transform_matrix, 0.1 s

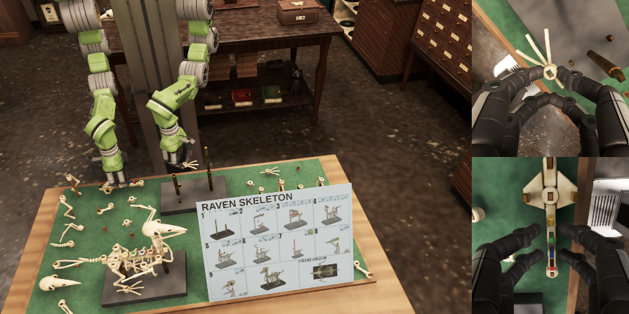R 430 -153 51, 0 1 -100, -100 1 0, 19, tips 18 -18 146, 18 17 146, -18 17 146, -18 -17 146. L 453 75 133, -4 7 -100, 78 -62 -7, 10, tips 18 12 147, 18 -13 147, -18 -5 145, -18 5 145. Base. Camera 1360 178 979, -72 8 -69, 14 99 -4
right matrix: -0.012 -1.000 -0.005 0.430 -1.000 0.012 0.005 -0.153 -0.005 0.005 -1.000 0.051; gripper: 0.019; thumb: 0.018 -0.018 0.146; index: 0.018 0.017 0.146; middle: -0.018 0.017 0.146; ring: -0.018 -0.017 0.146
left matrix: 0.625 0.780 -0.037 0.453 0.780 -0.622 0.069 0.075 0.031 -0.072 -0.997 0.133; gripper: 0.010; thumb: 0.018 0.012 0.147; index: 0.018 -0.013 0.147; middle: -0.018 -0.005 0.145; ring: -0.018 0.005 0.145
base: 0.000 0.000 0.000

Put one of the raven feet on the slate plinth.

right matrix: -0.012 -1.000 -0.005 0.431 -1.000 0.012 0.005 -0.153 -0.005 0.005 -1.000 0.051; index: 0.018 0.018 0.147; middle: -0.018 0.018 0.147; ring: -0.018 -0.018 0.147
left matrix: 0.625 0.780 -0.037 0.462 0.780 -0.622 0.063 0.049 0.027 -0.068 -0.997 0.106; gripper: 0.000; thumb: 0.018 -0.008 0.136; index: 0.018 0.018 0.130; middle: -0.018 0.020 0.130; ring: -0.018 -0.020 0.130
